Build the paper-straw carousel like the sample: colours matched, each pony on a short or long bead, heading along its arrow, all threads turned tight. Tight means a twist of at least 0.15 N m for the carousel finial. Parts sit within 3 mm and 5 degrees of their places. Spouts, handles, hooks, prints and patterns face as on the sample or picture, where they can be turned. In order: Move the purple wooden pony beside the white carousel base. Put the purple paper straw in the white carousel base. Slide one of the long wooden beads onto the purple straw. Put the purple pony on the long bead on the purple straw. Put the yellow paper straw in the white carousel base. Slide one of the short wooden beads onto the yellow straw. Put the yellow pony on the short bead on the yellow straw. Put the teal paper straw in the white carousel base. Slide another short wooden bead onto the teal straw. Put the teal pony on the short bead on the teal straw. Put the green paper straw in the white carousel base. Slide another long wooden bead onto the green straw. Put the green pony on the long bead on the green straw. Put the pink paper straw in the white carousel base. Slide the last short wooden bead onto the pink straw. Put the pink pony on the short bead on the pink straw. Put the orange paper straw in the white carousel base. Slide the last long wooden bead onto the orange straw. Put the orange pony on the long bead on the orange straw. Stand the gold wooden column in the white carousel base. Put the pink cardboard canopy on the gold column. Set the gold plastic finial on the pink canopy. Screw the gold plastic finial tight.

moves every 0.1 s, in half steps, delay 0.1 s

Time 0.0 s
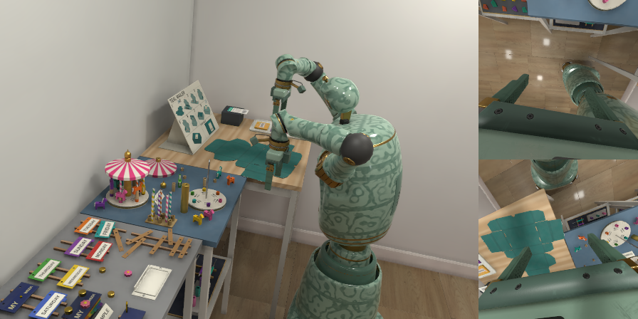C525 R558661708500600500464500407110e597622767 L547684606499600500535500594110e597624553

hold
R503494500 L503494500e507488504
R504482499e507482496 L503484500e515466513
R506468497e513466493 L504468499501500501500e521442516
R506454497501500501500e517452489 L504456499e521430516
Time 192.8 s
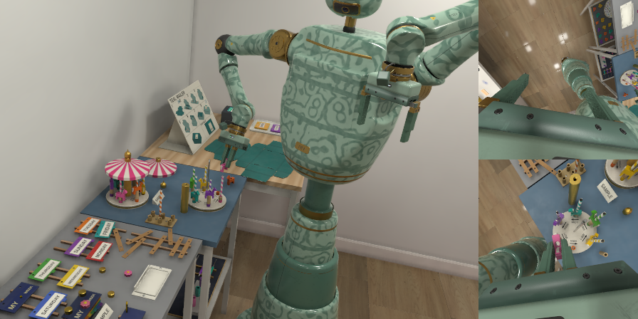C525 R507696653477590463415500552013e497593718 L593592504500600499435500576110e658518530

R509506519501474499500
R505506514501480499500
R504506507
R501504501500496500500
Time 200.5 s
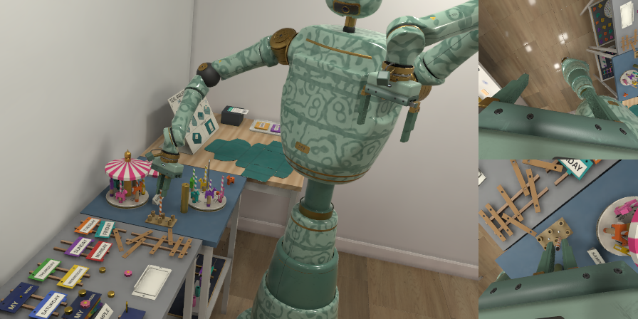C525 R451713615485597480420501560015e483615678 L593592504500600499435500576110e658518530

hold
R501498501
hold
hold
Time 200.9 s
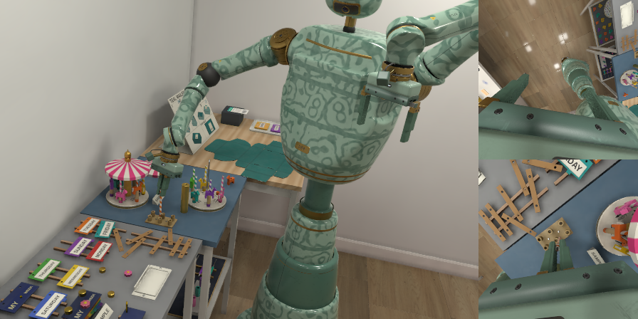C525 R451713615486597480420501559007e483615678 L593592504500600499435500576110e658518530

R500500500
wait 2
R500486500
R500470500
R499456501
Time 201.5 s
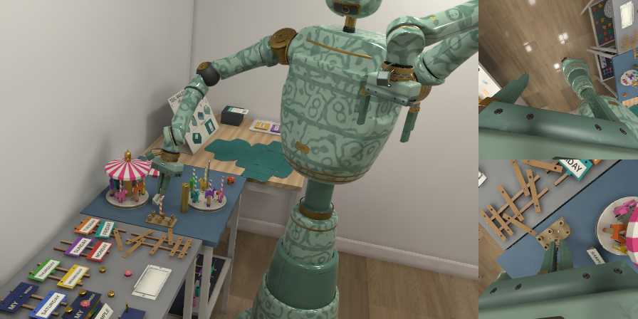C525 R451711615485597480420500560007e482614679 L593592504500600499435500576110e658518530

R500454503
R494458508
R487464518
R476466536
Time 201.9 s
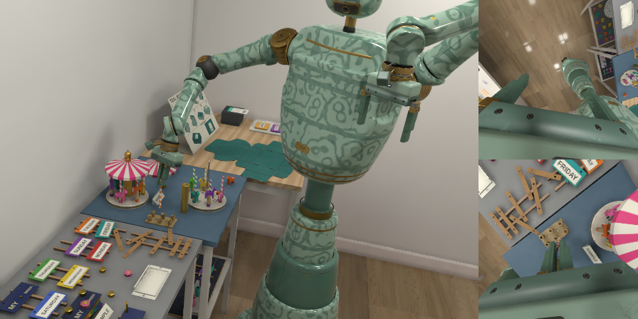C525 R450702616485597480420500560007e481609683 L593592504500600499435500576110e658518530

R470464550
R473462559
R484462562
R497462564
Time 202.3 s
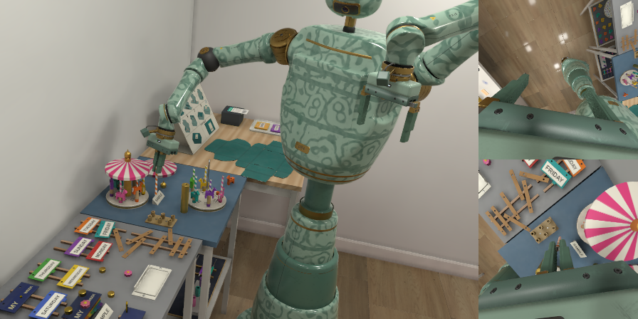C525 R445694627485597479420501559007e481603691 L593592504500600499435500576110e658518530

R510462563
R525464559
R538464558
R554464557
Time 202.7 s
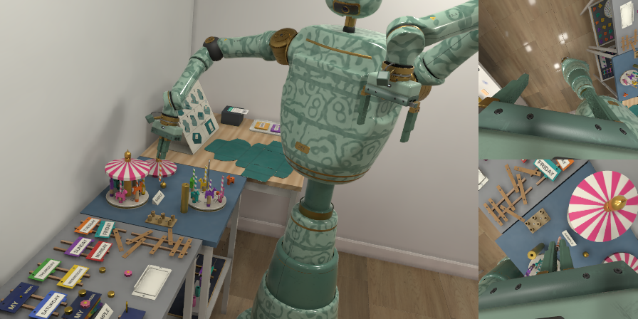C525 R448687640485597479420500559007e485595703 L593592504500600499435500576110e658518530

R566464556
R579468554
R588474549
R595482545
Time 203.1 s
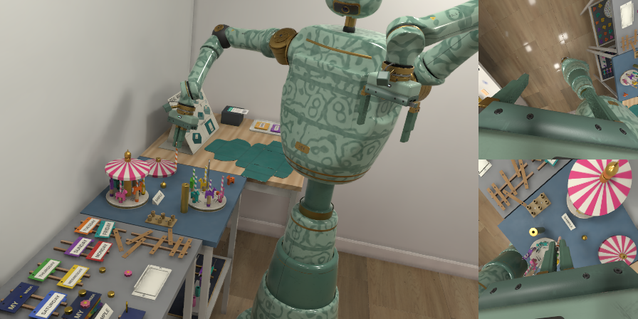C525 R462679652485597480420500560007e493585715 L593592504500600499435500576110e658518530

R599492541
R601502537e533472529
R601512534
R600524530
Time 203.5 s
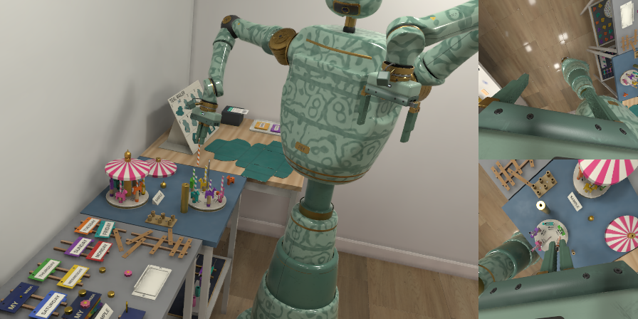C525 R483678660485597479420500560007e501576723 L593592504500600499435500576110e658518530

R595540528
R580558521
R565574516
R539582510
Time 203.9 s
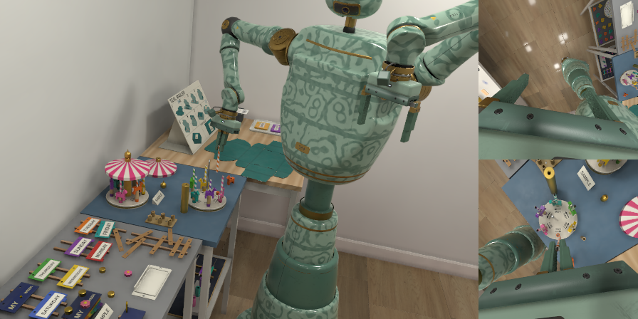C525 R501688665485597479420501560007e501578723 L593592504500600499435500576110e658518530

R515578505
R503558500
R501534501
R500514500
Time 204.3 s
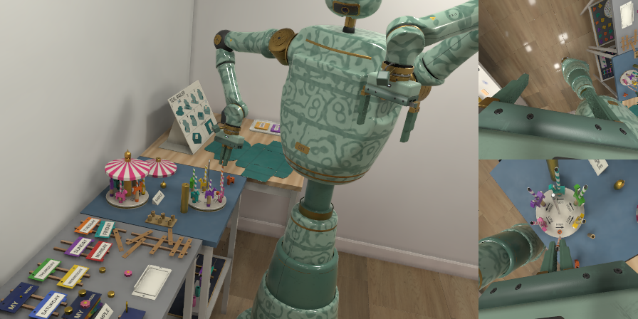C525 R505702666485597479420501560007e495590717 L593592504500600499435500576110e658518530

R500504500
hold
hold
R495502491
R488506484
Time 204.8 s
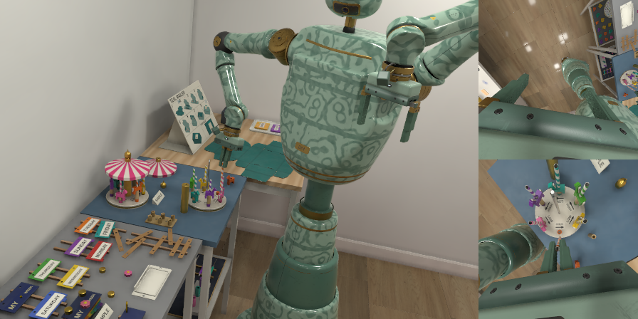C525 R505703666485597479420501560007e495591716 L593592504500600499435500576110e658518530

R488508484
R493508490
R497512497
R500514500
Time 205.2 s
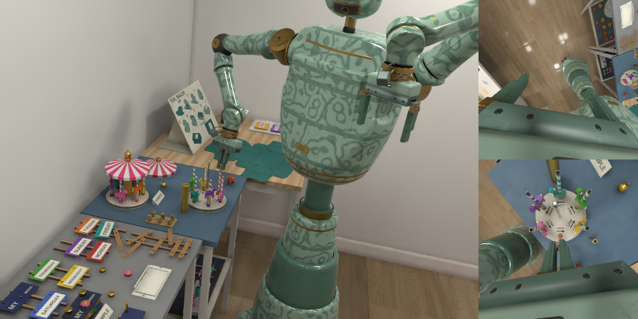C525 R503705663485597479420501560007e494594714 L593592504500600499435500576110e658518530

R501514501
R500512500
hold
hold
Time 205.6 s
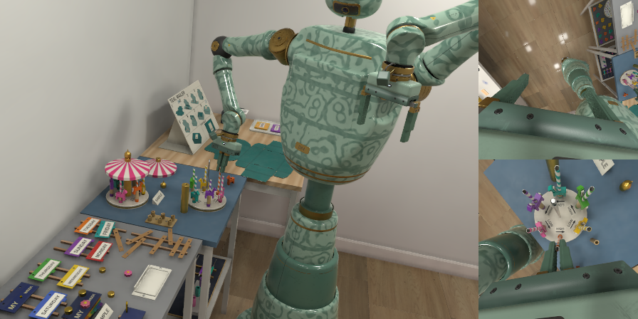C525 R503708663485597479420501560007e493596713 L593592504500600499435500576110e658518530

hold
R500506500
R500512500
R500510500
